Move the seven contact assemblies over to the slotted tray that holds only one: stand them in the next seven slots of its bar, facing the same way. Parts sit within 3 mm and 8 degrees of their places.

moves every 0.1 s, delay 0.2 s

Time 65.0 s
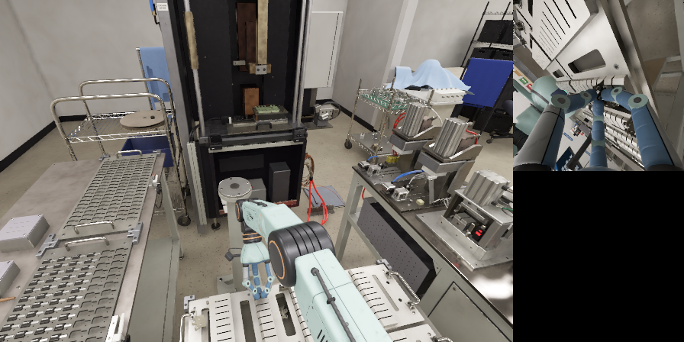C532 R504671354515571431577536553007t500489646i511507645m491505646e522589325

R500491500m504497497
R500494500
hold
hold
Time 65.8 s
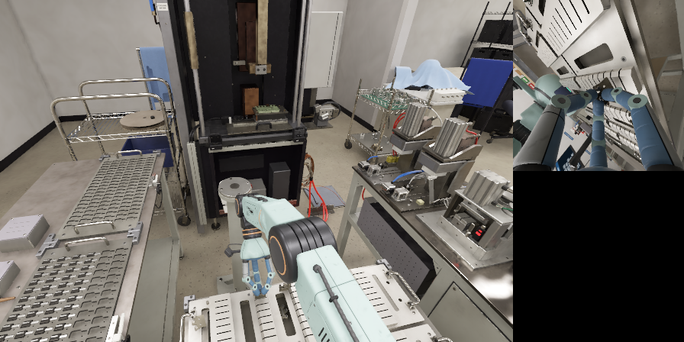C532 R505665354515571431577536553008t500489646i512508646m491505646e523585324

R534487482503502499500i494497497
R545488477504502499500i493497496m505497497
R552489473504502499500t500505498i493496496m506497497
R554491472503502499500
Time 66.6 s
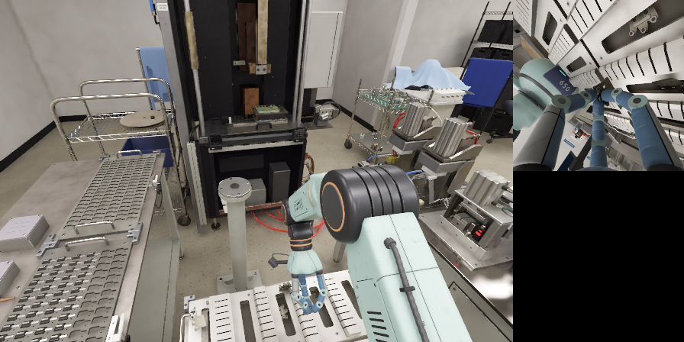C532 R543658334512577437580529552007t500489647i510508645m491506646e543548314

R556497471503499500500
R556499471503499500500
R555500472502499500500
R555501471502498500500
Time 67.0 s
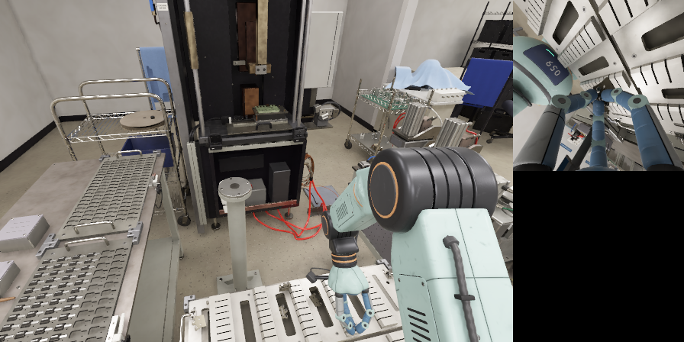C532 R567657322512580441580527553007t500489647i510508645m491506646e555539307

R555502472502498501500
R551505474502498501500
R545508477501498501500
R534513482501498501500
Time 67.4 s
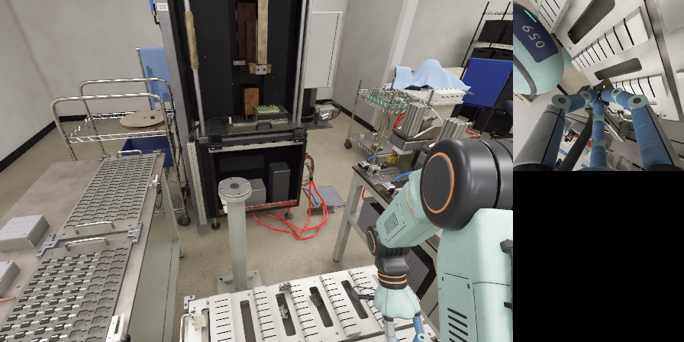C532 R590658310511582444578527556007t500489647i510508645m491506646e567535302

R522517488
R511517494
R504514498
R500508500i494497497m505497498
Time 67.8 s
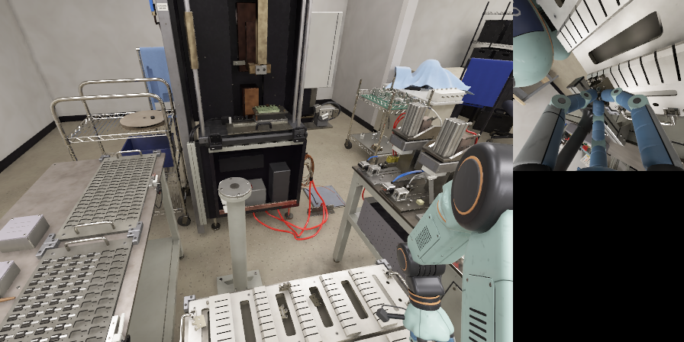C532 R601666304511582444577528557007t500489647i510508645m491506646e574538303

Rt500504498i496497498m504498499
R500500500m504497498
hold
Rm505497497
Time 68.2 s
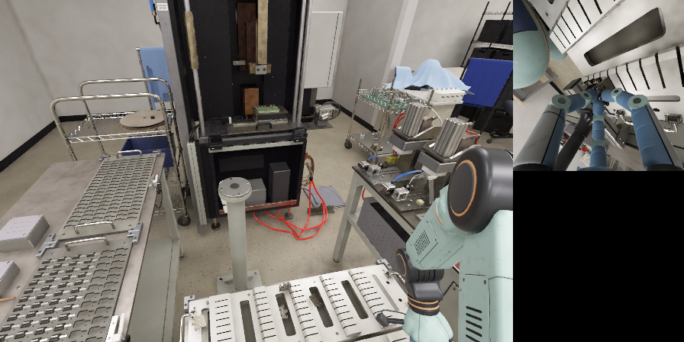C532 R601667304512582445577528557008t500489647i511508646m490506647e575539304

R499501500496499498500
R499503500492498496500
R499504501494498497500
R500503500
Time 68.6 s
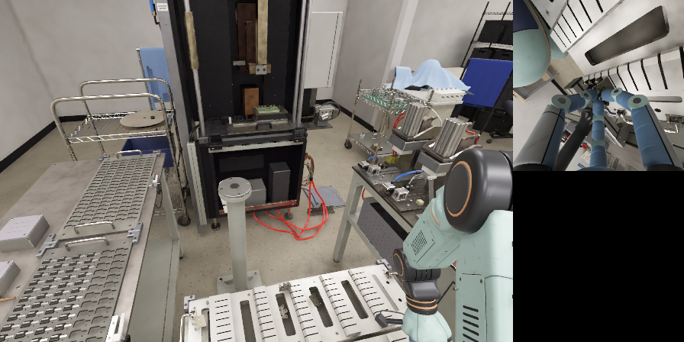C532 R601668304515578439577529557008t500489647i511508646m490506647e574541307

R500503499499500500500
R500503500
R500502500
R500501499
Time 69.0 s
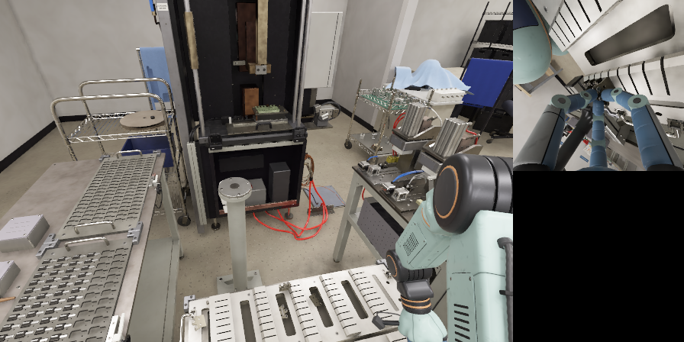C532 R601669304516577438577529556008t500489647i511508646m490506647e574543308

R500501499498500500500
R500501500496500499500
R500501502492500498500
R499502504489500498500
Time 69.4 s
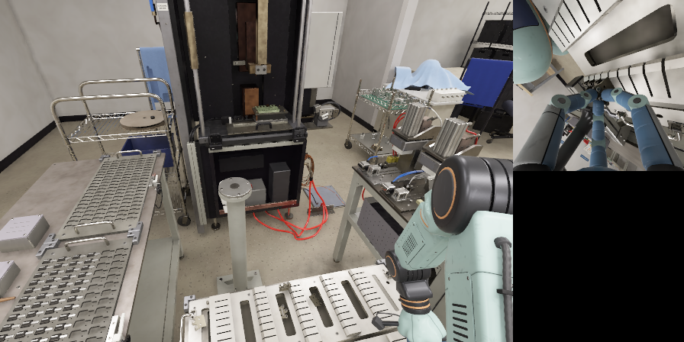C532 R601669304516575436577530556008t500489647i511508646m490506647e574545310

R499504505489500498500
R499505503492500498500t499505498i494497497m506497497
R499505502496500499500t500504498i495497498m505497498
R500506500
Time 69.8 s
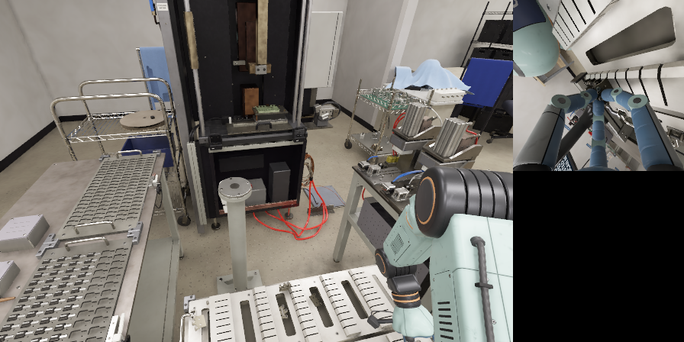C532 R601670305518564425579536550008t500489647i511508646m490506647e574553315

R501506500501500500500
Ri496497498m505497497
hold
Rt499506497i495498497m507497496
